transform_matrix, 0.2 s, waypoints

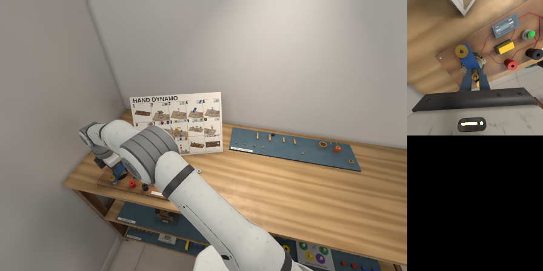R 356 640 63, 0 0 -100, -38 -92 0, 15. Base. Camera 1 166 730, 69 16 -71, 23 -97 0
matrix: 0.924 -0.383 0.001 0.356 -0.383 -0.924 0.004 0.640 0.000 -0.004 -1.000 0.063; gripper: 0.015
base: 0.000 0.000 0.000

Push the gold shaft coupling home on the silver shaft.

matrix: 0.921 -0.390 0.001 0.356 -0.390 -0.921 -0.004 0.640 0.002 0.003 -1.000 0.065; gripper: 0.000
base: 0.001 0.000 0.000
